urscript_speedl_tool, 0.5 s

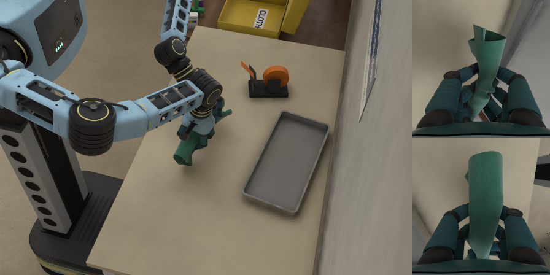R -35 1054 856, -12 99 6, -88 -14 45, 0, tips 19 -6 132, 19 10 132, -19 9 132, -19 -6 133. L 15 1045 934, 52 72 -46, 76 -63 -12, 0, tips 19 13 131, 19 -3 131, -19 -5 130, -19 12 131. Base. Camera 1145, 0 77 64, 100 0 0

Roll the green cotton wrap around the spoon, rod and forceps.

speedl(in_tool([0.000, 0.000, 0.000, 0.00, 0.00, 0.00]), a=5) # right
rq_move(254) # right
set_thumb([0.000, 0.000, 0.000]) # right
set_index([0.000, 0.000, 0.000]) # right
set_middle([0.000, 0.000, 0.000]) # right
set_ring([0.000, 0.000, 0.000]) # right
speedl(in_tool([0.000, 0.000, 0.000, 0.00, 0.00, 0.00]), a=5) # left
rq_move(94) # left
set_thumb([0.000, 0.071, 0.007]) # left
set_index([0.000, -0.098, 0.013]) # left
set_middle([0.000, -0.106, 0.008]) # left
set_ring([0.000, 0.084, 0.011]) # left
set_base([0.000, 0.000, 0.000])
